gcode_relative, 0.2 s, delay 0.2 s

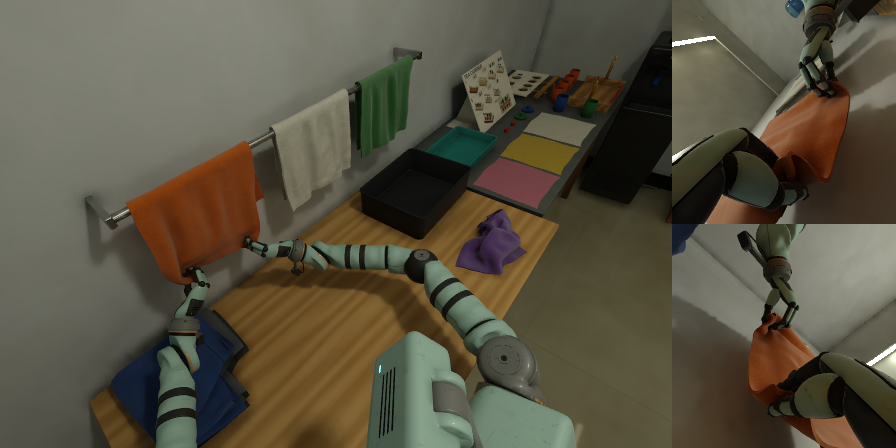R 827 -154 1004, 96 19 19, -27 77 59, 0, tips 13 38 105, 19 47 106, 4 48 107. L 832 20 1047, 91 -35 21, 40 74 -54, 0, tips 18 -28 106, 15 -40 99, 4 -34 90. Base. Camera 193 166 1644, 50 -53 -68, -78 -62 -9

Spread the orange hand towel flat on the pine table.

T1 G91 G1 X-4.9 Y-1.7 Z3.5 A1.5 B0.8 C-0.7 S0.0
T2 G91 G1 X-4.4 Y0.0 Z1.5 A-1.3 B1.1 C1.0 S0.0
